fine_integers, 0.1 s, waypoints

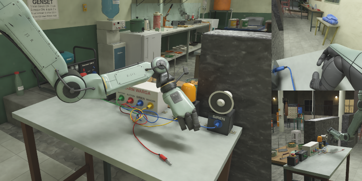R 541 -437 73, 33 -22 -92, -67 -74 -6, 12, tips 22 34 129, 23 78 131, 8 52 89, -14 49 80. Base. Camera -248 -730 524, 76 54 -35, 58 -82 0
54120,-43684,7325,27870,-10902,6091,1173,2213,3433,12856,2321,7824,13054,752,5207,8894,-1370,4859,7951,0,0,0

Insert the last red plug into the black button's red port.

49199,-40639,6506,25038,-15104,6385,1294,2124,3344,12764,2298,7867,13059,745,5225,8925,-1368,4857,7903,21,0,9
